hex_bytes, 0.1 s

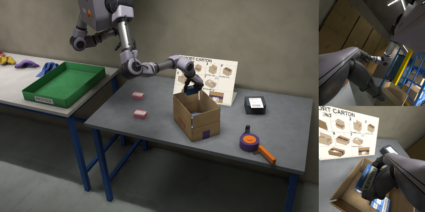R 126 1025 1785, -26 96 12, 88 18 43, 71, tips 15 5 124, 25 91 125, 5 91 125, -12 43 56, -28 40 51. L -284 819 2020, -33 18 -93, -82 42 38, 96, tips 15 12 123, 26 -104 125, 5 -107 125, -16 -107 121, -40 -102 103. Base. Camera 2043, -4 54 84, 100 7 0

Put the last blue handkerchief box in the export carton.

7BF8408F87E18218166B4800800800800800800800800800800800800800800800800800800800800800000800800800800800800800800800800800800800800800800800800
